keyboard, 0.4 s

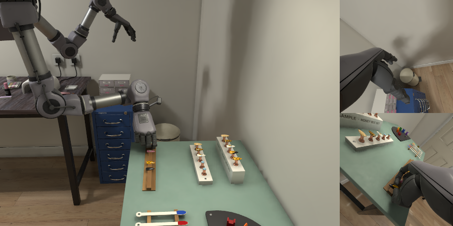R -67 520 809, 1 100 -1, 30 -2 -95, 1, tips 15 34 109, 22 57 110, 5 43 74, -11 40 66, -27 38 60. L -249 215 1418, 0 100 0, -87 0 -50, 96, tips 15 12 123, 26 -105 124, 5 -106 125, -16 -106 122, -40 -102 103. Base. Camera 1331, 1 42 91, 100 -2 0

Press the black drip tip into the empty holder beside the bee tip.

R> d6 r17 s5 e1 x1 thumb 1 4 -1 index 0 -3 -1 middle 0 0 -5 ring 0 1 -4 little 0 1 -3
